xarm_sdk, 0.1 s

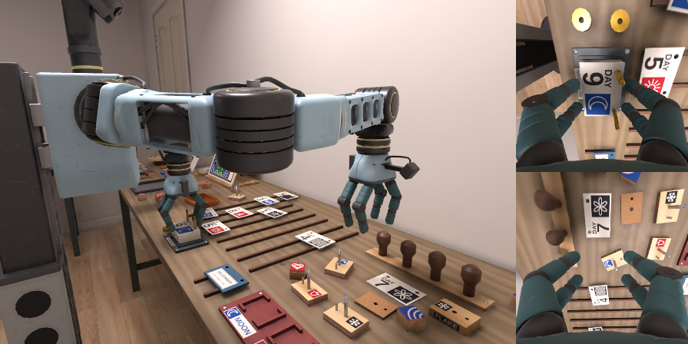R 485 -419 126, 0 0 -100, -100 3 0, 55, tips 19 -36 131, 19 36 131, -19 36 131, -19 -36 131. L 226 -27 55, 0 1 -100, 100 -2 0, 55, tips 19 36 131, 19 -36 131, -19 -36 131, -19 36 131. Base. Camera 7 -795 357, 50 84 -22, 85 -52 -4
right.set_servo_cartesian([484.6, -418.7, 126.0, -179.9, 0.2, -91.8])
right.set_gripper_position(418)
right.move_thumb(18.5, -35.7, 130.7)
right.move_index(18.6, 35.5, 130.8)
right.move_middle(-18.6, 36.0, 130.9)
right.move_ring(-18.6, -36.0, 130.9)
left.set_servo_cartesian([226.0, -26.7, 55.0, -179.9, -0.4, 88.7])
left.set_gripper_position(419)
left.move_thumb(18.6, 35.7, 130.6)
left.move_index(18.6, -35.6, 131.0)
left.move_middle(-18.6, -36.0, 131.0)
left.move_ring(-18.6, 36.2, 130.6)
base.move(0.0, 0.0, 0.0)

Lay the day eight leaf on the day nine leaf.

right.set_gripper_position(424)
right.move_thumb(18.5, -35.9, 130.6)
right.move_index(18.6, 36.2, 130.8)
right.move_middle(-18.6, 36.4, 130.9)
right.move_ring(-18.6, -36.2, 130.9)
left.set_servo_cartesian([227.4, -25.7, 79.6, -179.9, -0.4, 88.2])
left.set_gripper_position(424)
left.move_thumb(18.6, 36.3, 130.6)
left.move_index(18.6, -36.2, 131.0)
left.move_middle(-18.6, -36.2, 131.0)
left.move_ring(-18.6, 36.4, 130.6)
base.move(0.0, 0.1, 0.0)
